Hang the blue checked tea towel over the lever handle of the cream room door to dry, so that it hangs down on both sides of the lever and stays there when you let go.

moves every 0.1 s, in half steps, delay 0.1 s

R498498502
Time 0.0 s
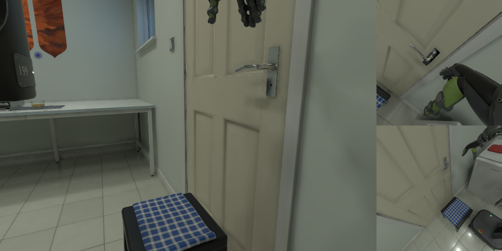C511 R527464377499600501592500539083t516498613i525600610m507602614r489602610l471598591e476432293

R495512509498498500500t500506500i500495502m500494500r500494501l501496502
R490532521496496498500t500512500i500490503m500488500r500489501l501492504
R483556536494492499500i500490503m500488500r500489501
R478574548494488497500t500511500i500490502m500488500r500489500l500493503
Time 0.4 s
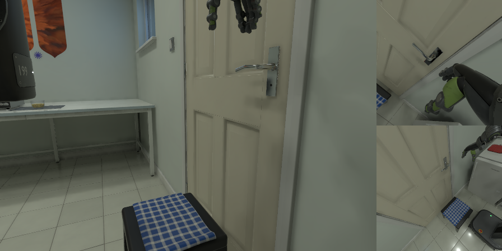C511 R526468379500600499591501541072t516505614i525594612m506594614r489594611l471593593e477432294

R473586555492486497500t500502500i500499500m500499500r500496500l500496502
R471592557492486497500t501513499i500494501m500497500r500496500l500495502
R469592557492484499500t500503500i500499500m500497500r500498500l500499500
R467594555494482499500t500503500i500499500l500498501
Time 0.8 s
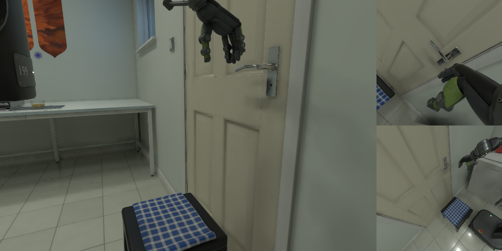C511 R521486390502600493587502549057t517515613i525588613m506588614r489587611l471587596e480434302

R465594553494480499500t500501500i500499500m500499500
R462594552494480499500t500499500i500499500m500499500
R460592552496480498500
R456592552496478498500i500501500
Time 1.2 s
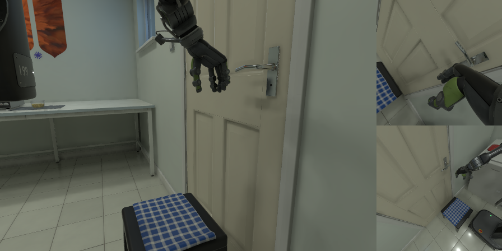C511 R514505401504599488579504561051t517516613i525583614m506585614r489585611l471585597e483439312

R454590550498478498500
R452590548498478500500
R448590549498476500500
R446590549500476502500
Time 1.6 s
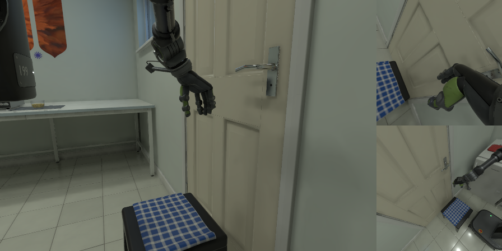C511 R505524411506599486569506572053t516515613i525584613m506585614r489585611l471585597e484446324

R444586547502474502500
R444584545502474502500
R440582544502474502500
R438582544502474504500
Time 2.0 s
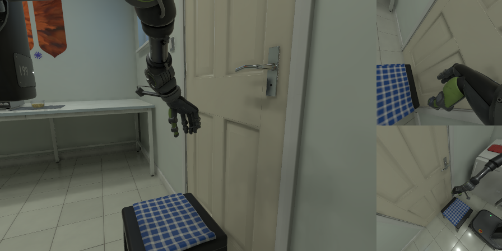C511 R494542420507599488555507583053t516515613i525584613m506585614r489585611l471585597e483455334

R436582544504472504500
R434578544506472503500
R431576542507472505500
R428574543509472507500
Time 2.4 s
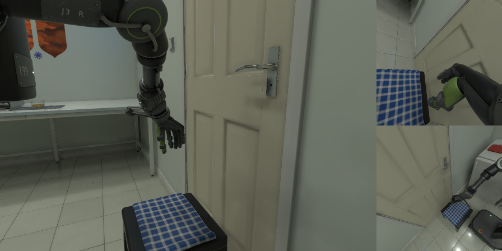C511 R481559430506599491537506593053t516515613i525584613m506585614r489585611l471585597e479467344

R429570540509472507500e474580518
R431564538509474507500e471586513
R445554531509478505500e470576507
R456542524508482503500e471556509
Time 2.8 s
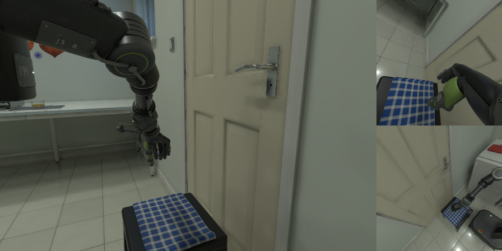C511 R466573438501600497519503598053t516515613i525584613m506585614r489585611l471585597e473482349

R473526514506490501500e480534504
R489510507
hold
R502498500500500500500
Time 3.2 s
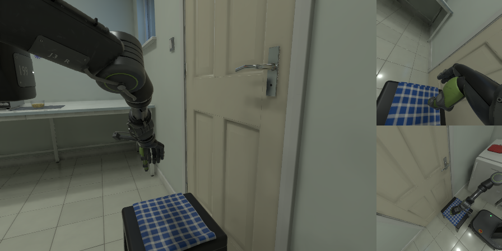C511 R461578441500600500512500599053t516515613i525584613m506585614r489585611l471585597e468490350

hold
hold
R500500500
R500506500e500508500
R500518500e500520500
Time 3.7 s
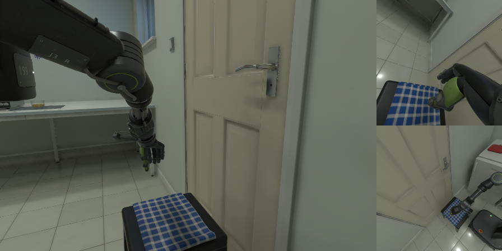C511 R462578441500600500512500599053t516515613i525584613m506585614r489585611l471585597e468490350

R500532500e500532500
R500544500e498542500
R498552500e494550503
R498552500e496550500
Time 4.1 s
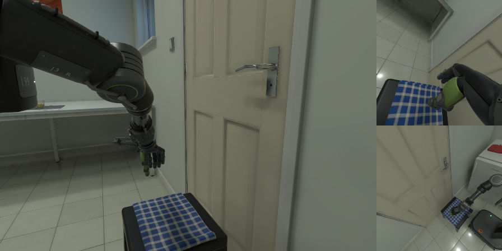C511 R462584441500600500512500599053t516515613i525584613m506585614r489585611l471585597e468496350

R500550498e498550500
R500546498e500546500
R500540500e502542500
R500544500e500544500
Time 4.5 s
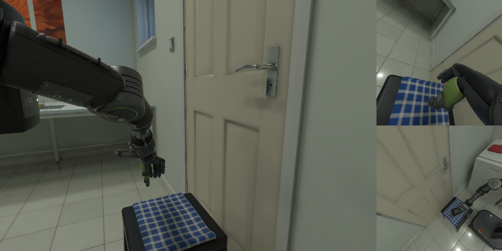C511 R462595441500600500512500599053t516515613i525584613m506585614r489585611l471585597e467506350

R500544500e500546500
R500544500e500546500
R498544500e500546500
R500544498e502544500
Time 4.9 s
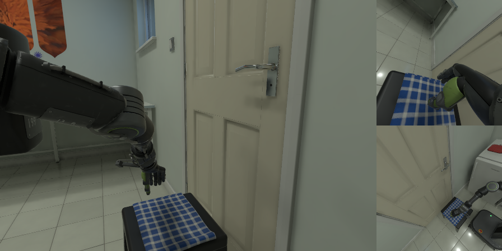C511 R462604441500600500512500599053t516515613i525584613m506585614r489585611l471585597e467516350

R500544498e502546500
R500544500e500546500
R498542500e500544500
R498532500e504536500
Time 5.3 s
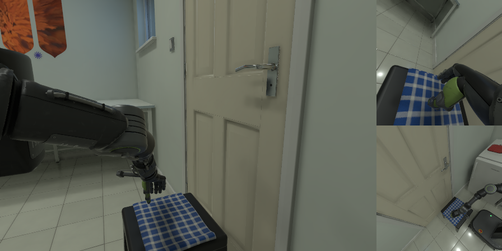C511 R462613441500600500512500599053t516515613i525584613m506585614r489585611l471585597e468525350

R500520500e508524497
Re504510498
hold
hold
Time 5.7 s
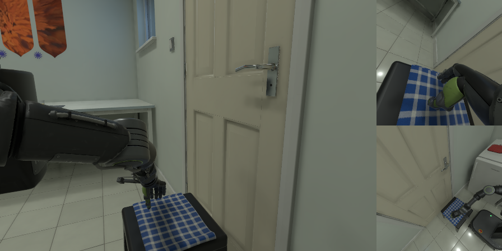C511 R462618441500600500512500599053t516515613i525584613m506585614r489585611l471585597e469530350

hold
hold
hold
Re501510494
Re503522486
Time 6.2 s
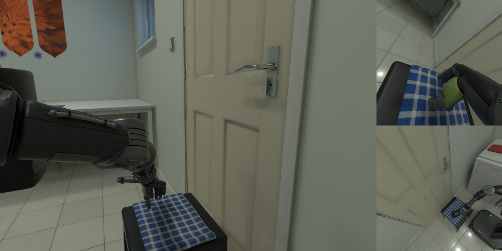C511 R462618441500600500512500599053t516515613i525584613m506585614r489585611l471585597e468530350

Re502530482
Re500532480
R500502500
R500506500
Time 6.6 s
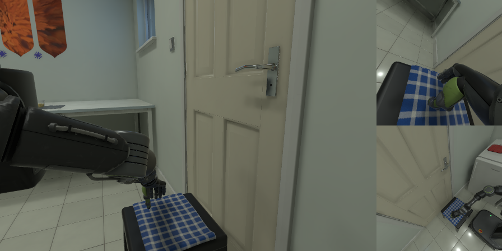C511 R462618441500600500512500599053t516515613i525584613m506585614r489585611l471585597e469535347

R498510500
R498512500
R500512500
R500512498
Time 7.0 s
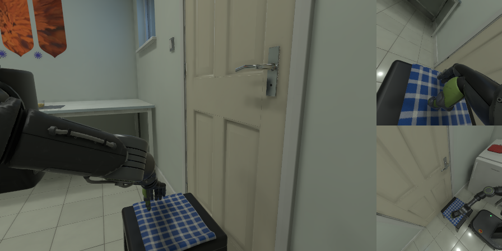C511 R462620441500600500512500599053t516515613i525584613m506585614r489585611l471585597e467537347

R500512498
R500510500
R500510500
R498512500
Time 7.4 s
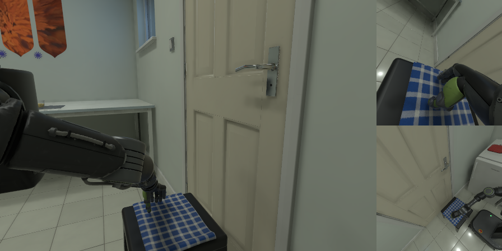C511 R462622441500600500512500599053t516515613i525584613m506585614r489585611l471585597e466539348

R498512500
R498512500
R502512500
R500512500
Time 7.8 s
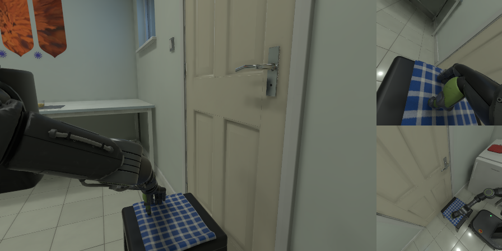C511 R462625441500600500512500599053t516515613i525584613m506585614r489585611l471585597e464540348

R500500500t500501500
R500498498
Rt500502500
hold
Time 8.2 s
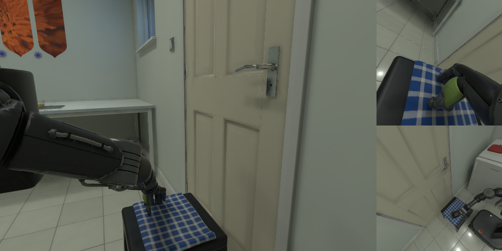C511 R462625441500600500512500599053t516515613i525584613m506584614r489585611l471585597e464540349

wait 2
Rt500502500i500498500m500499500r500498500l501499500
R500502498t500505500i500495500m500495500r500495500l501496501
R500504498
Rt500505500i500499500m500495500r500495500l500498501
R500506500t500505500m500495500r500495500l500498501
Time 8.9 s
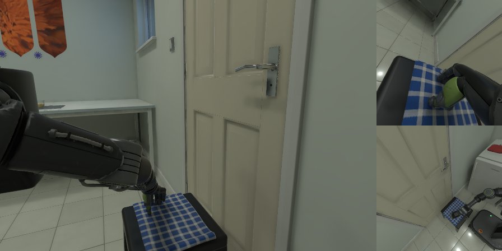C511 R462625441500600500512500599047t516517613i525580614m506582614r489581611l472582597e464540348

Rm500495500r500495500l500498501
Rt500505500i500505500m500495500r500495500l500496501
Rt500506500m500495500r500495500l500496501
Rt500506500m500495500r500495500l500495501
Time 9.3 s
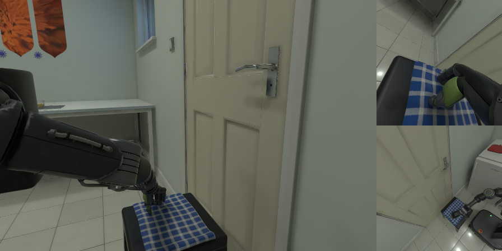C511 R462625441500600500512500599045t516519614i525582614m506579614r489576611l472579598e464540349

Rt500507500m500494500r500495500l500495501
Rt500507500m500494500r500495500l500495501
R498504498t501507499m500494500r500495500l500495501
Rt501508499m500494500r500495500l500495500
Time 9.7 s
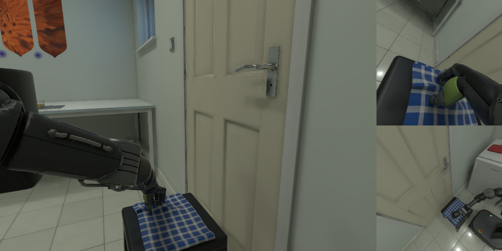C511 R462625441500600500512500599041t515523614i525586613m506574615r489570611l472574599e464540349

R500506498t501508499m500494499r500495500l500495500
Rm500493500r500495500
Rt500506500r500495500l500499500
Rm500494500r500495500
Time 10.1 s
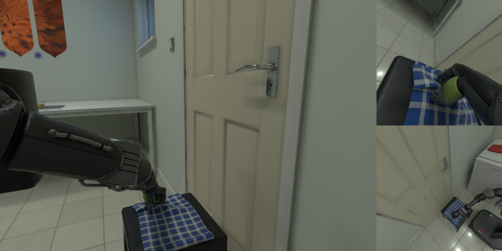C511 R462625441500600500512500599032t516529614i525586613m506569615r489564611l472568599e464540349

Rt500506500m500493499r500494500
Rt501507499m500493499r500494500
Rt501508499m500493499r500494500
Rt501508499m500493499r500494500
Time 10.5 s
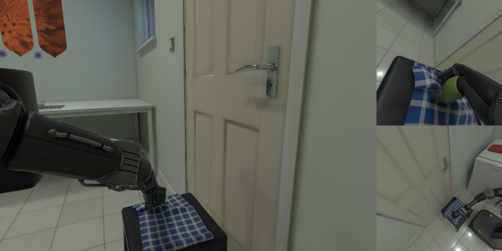C511 R462625441500600500512499599027t515532614i525586613m507564615r489558612l472568599e464540349

Rm500493499r500494499
Rt501508499m500499499l500504500
hold
Rt501507499l500504500
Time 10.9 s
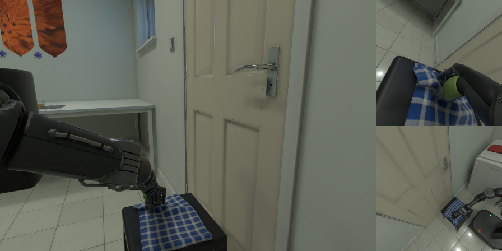C511 R462625441500600500512499599020t515536614i525585613m507560615r489552611l472568599e464540348

Rt502511496i500495500m499495499r500512501l500503500
Rt504522491i499489501m499492498r500515500l500501500
Rt506531483i499484500m499489496l500499500
hold
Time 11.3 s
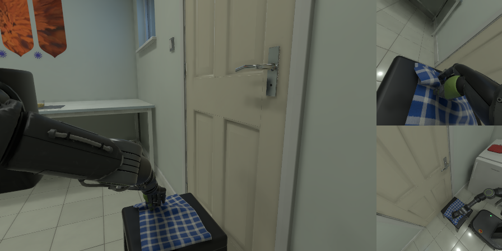C511 R462625441500600500512500599010t516544612i525581614m506560615r489558612l472573599e464540348

Rt503522487i500490499m500489495r500502500
Rt503521488m500488495r500499500
Rl500501500
hold
Rm498487495
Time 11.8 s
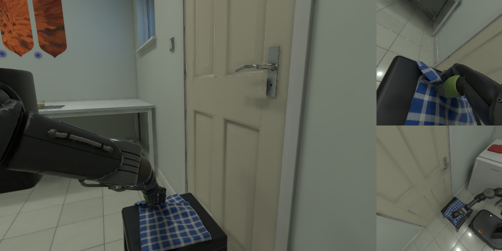C511 R462625441500600501512499599000t518550610i524573614m506561615r489564611l472572599e464540348

Rt502521488
Rl501499500
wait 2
Ri500493500l500499500
Rl500499500
R500494500t502516492i500496500m501488496
R500480498t501511496i500499500m501489497r500499500l500501500
